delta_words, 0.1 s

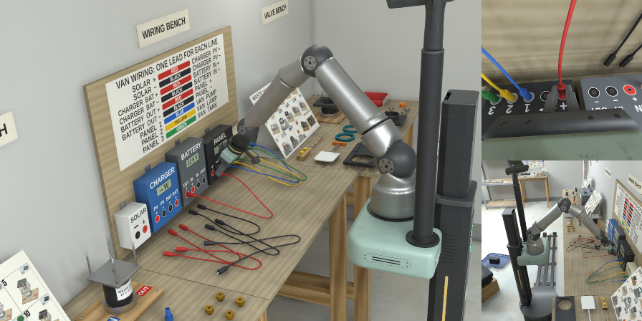R -141 857 1922, -52 82 26, -45 0 -89, 14. Base. Camera 951, -3 39 92, 100 8 0

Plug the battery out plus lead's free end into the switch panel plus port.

R left 10 away 5 close 14
